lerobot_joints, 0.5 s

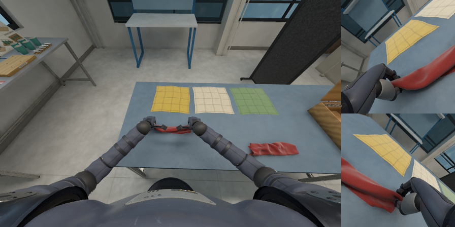R joints 16 27 -47 99 -1 -65 54, 501 -134 23, 4 0 -100, 100 -2 4, 0, tips 16 43 122, 21 58 125, 4 57 125, -12 52 122, -27 55 109. L joints 13 21 -41 98 -2 -64 45, 505 118 23, 3 0 -100, -100 2 -3, 0, tips 16 -43 123, 22 -57 125, 4 -57 124, -12 -52 122, -27 -54 109. Torso joints 834. Base. Head 0 54. Camera 123 0 716, 58 0 -81, 0 -100 0
{"right_j1.pos": 16.0, "right_j2.pos": 27.0, "right_j3.pos": -47.1, "right_j4.pos": 99.2, "right_j5.pos": -0.9, "right_j6.pos": -64.8, "right_j7.pos": 53.8, "right_grip.pos": 0, "right_thumb_x.pos": 15.7, "right_thumb_y.pos": 42.5, "right_thumb_z.pos": 122.1, "right_index_x.pos": 20.8, "right_index_y.pos": 57.8, "right_index_z.pos": 125.1, "right_middle_x.pos": 3.6, "right_middle_y.pos": 57.3, "right_middle_z.pos": 124.6, "right_ring_x.pos": -12.5, "right_ring_y.pos": 52.3, "right_ring_z.pos": 121.7, "right_little_x.pos": -27.3, "right_little_y.pos": 54.6, "right_little_z.pos": 109.4, "left_j1.pos": 12.8, "left_j2.pos": 21.0, "left_j3.pos": -40.7, "left_j4.pos": 97.8, "left_j5.pos": -2.4, "left_j6.pos": -64.4, "left_j7.pos": 45.0, "left_grip.pos": 0, "left_thumb_x.pos": 16.0, "left_thumb_y.pos": -42.7, "left_thumb_z.pos": 122.6, "left_index_x.pos": 21.6, "left_index_y.pos": -57.2, "left_index_z.pos": 125.3, "left_middle_x.pos": 3.7, "left_middle_y.pos": -56.7, "left_middle_z.pos": 124.4, "left_ring_x.pos": -12.3, "left_ring_y.pos": -52.5, "left_ring_z.pos": 121.8, "left_little_x.pos": -27.5, "left_little_y.pos": -54.0, "left_little_z.pos": 109.4, "t1.pos": 834.4, "forward.pos": 0.0, "left.pos": 0.0, "turn_left.pos": 0.0, "pan.pos": 0.0, "tilt.pos": 54.3}

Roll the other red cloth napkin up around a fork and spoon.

{"right_j1.pos": 10.4, "right_j2.pos": 28.6, "right_j3.pos": -48.1, "right_j4.pos": 103.1, "right_j5.pos": -14.4, "right_j6.pos": -59.5, "right_j7.pos": 61.5, "right_grip.pos": 0, "right_thumb_x.pos": 16.8, "right_thumb_y.pos": 53.6, "right_thumb_z.pos": 117.7, "right_index_x.pos": 20.7, "right_index_y.pos": 49.3, "right_index_z.pos": 122.0, "right_middle_x.pos": 4.1, "right_middle_y.pos": 54.0, "right_middle_z.pos": 123.6, "right_ring_x.pos": -12.5, "right_ring_y.pos": 52.3, "right_ring_z.pos": 121.7, "right_little_x.pos": -27.3, "right_little_y.pos": 54.6, "right_little_z.pos": 109.4, "left_j1.pos": 7.4, "left_j2.pos": 22.6, "left_j3.pos": -41.5, "left_j4.pos": 101.1, "left_j5.pos": -14.5, "left_j6.pos": -56.8, "left_j7.pos": 52.2, "left_grip.pos": 1, "left_thumb_x.pos": 16.7, "left_thumb_y.pos": -54.9, "left_thumb_z.pos": 117.6, "left_index_x.pos": 20.7, "left_index_y.pos": -47.9, "left_index_z.pos": 121.9, "left_middle_x.pos": 4.0, "left_middle_y.pos": -53.3, "left_middle_z.pos": 122.8, "left_ring_x.pos": -12.3, "left_ring_y.pos": -53.1, "left_ring_z.pos": 121.8, "left_little_x.pos": -27.4, "left_little_y.pos": -54.0, "left_little_z.pos": 109.4, "t1.pos": 834.4, "forward.pos": 0.0, "left.pos": 0.0, "turn_left.pos": 0.0, "pan.pos": -0.1, "tilt.pos": 54.3}
